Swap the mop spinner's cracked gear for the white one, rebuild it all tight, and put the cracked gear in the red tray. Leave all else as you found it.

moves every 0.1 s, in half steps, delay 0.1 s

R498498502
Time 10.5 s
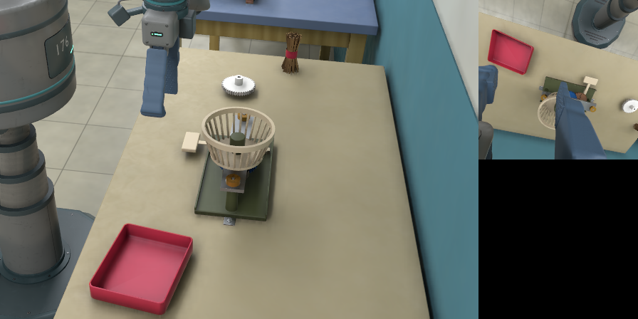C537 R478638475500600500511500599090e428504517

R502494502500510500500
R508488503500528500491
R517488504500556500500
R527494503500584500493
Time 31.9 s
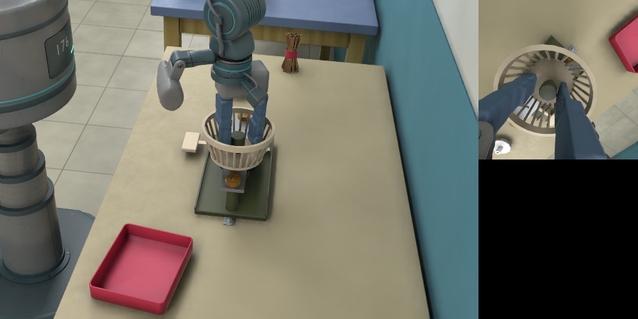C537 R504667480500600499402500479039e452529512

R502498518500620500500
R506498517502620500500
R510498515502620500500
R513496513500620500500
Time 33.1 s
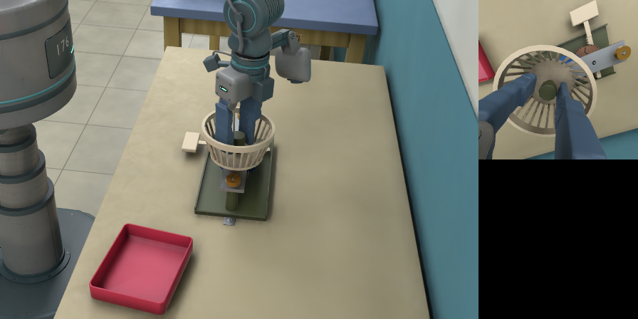C537 R511667483499600501577500564039e456532515

R502496484500620500500
R498498484500620500500
R494498485498620500500
R490496487498620500500
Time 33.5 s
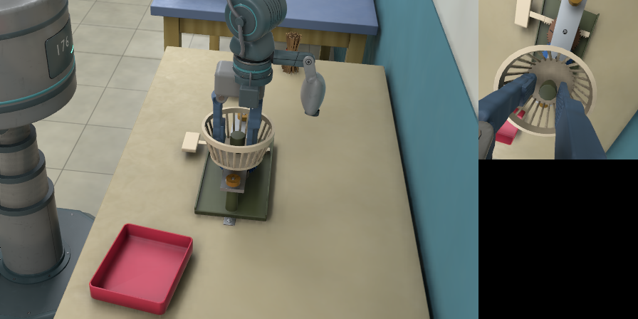C537 R512667480500600501600500491039e456533513

R489496489498620500500
R485498492500620500500
R483498494500620500500
R480496498498620500500
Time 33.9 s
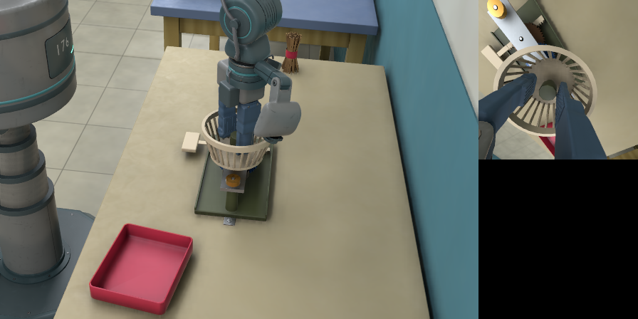C537 R510667477500600500546500411039e454533511

R482496502498614500500
R489496507500582500500
R493500511500544500461
R497500508500518500500
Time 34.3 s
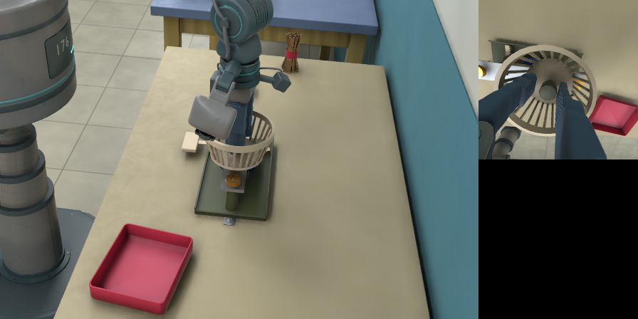C537 R507667477500600500471500404039e453531511

hold
hold
hold
hold
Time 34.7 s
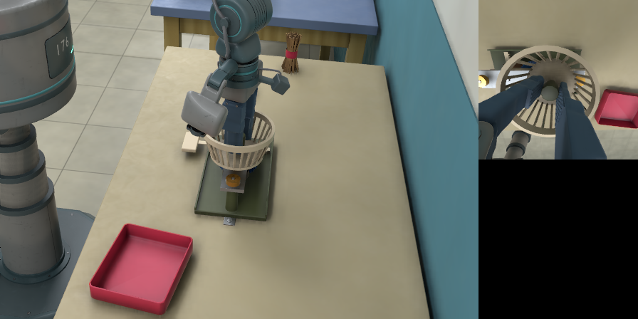C537 R507667477500600499463499407026e453531512

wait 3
R498496502
R496496504
hold
hold
R498494504502486500500
R500494502502466500500
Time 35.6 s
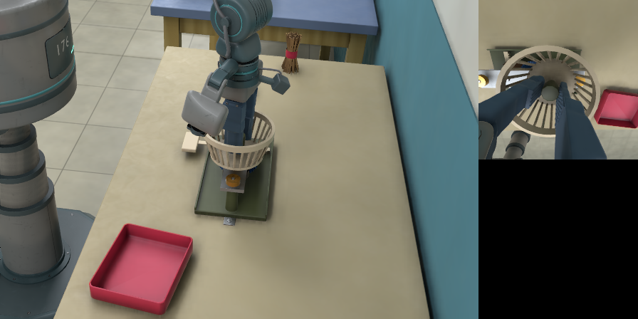C537 R507667477500600499463499407025e453531512

R504494504502430500500
R508494503502398500500
R511494507502382500500
R509494509502378500500
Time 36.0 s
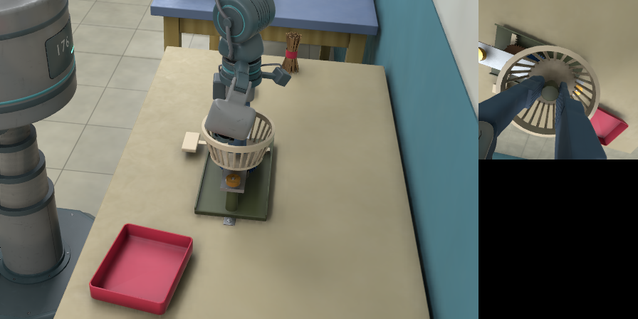C537 R508667477501600499510499400025e454531512

R508494513502378502500
R506494515500378502500
R504494518500378502500
R500492518500378502500
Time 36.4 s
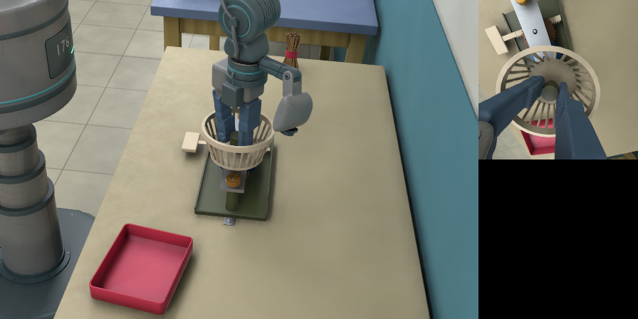C537 R511667478501600500584499445025e455532513

R498492520500378502500
R494492519500380502500
R490490519498380502500
R488490517498380502500
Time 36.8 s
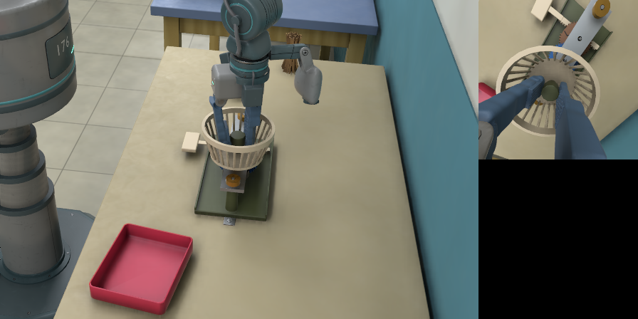C537 R511667481501600501595499531025e455531514

R486492516500378502500
R483496512502378502500
R483496508500380502500
R483494506500380502500
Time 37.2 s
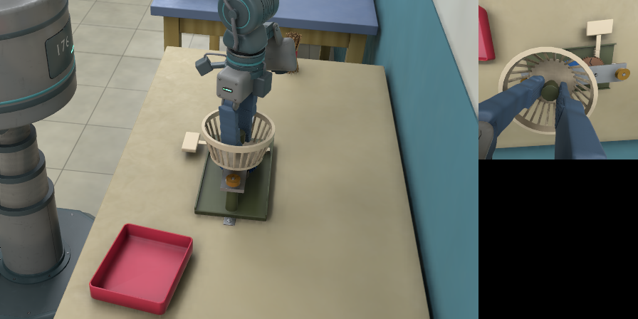C537 R509666483500600500536500593025e454529515

R482494502500380502500
R484496500500386502500
R488498499500420502500
R492498501500456502500
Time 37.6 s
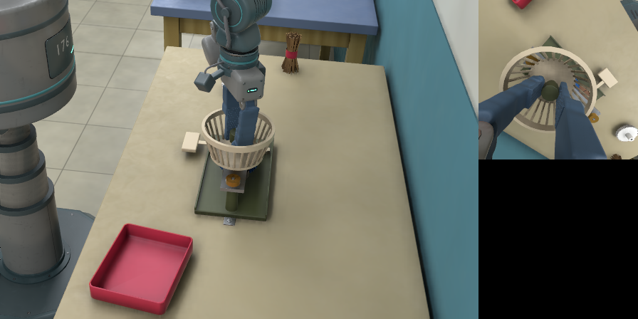C537 R506666483500600500451500587025e453528515

R494498503500482502500
hold
hold
R496482504
